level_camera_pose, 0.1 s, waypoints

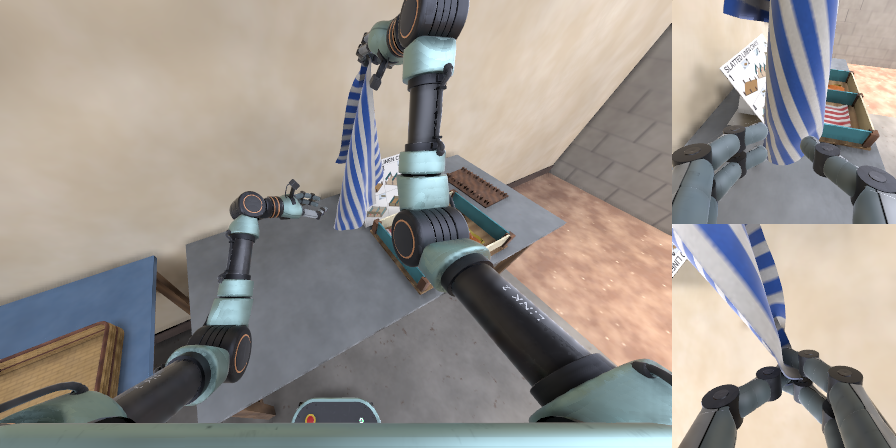R 80 129 636, -23 38 90, -90 -43 -5, 0, tips 0 2 142, 12 3 147, -12 -2 145. L -54 500 529, 72 46 53, 59 0 -81, 29, tips 0 24 145, 12 -23 146, -12 -23 147. Base. Head 0 48. Camera 852, 0 74 67, 100 0 0
R520532409477538590410457495000t500500500i500500500m500500500 L486625382572546553559500419029t500500500i500500500m500500500 B500500500 E500500

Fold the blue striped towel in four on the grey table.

R520534409476537590419441503000t500520485i500476485m500483488 L487625383569549553561500421029t500501500 E500498
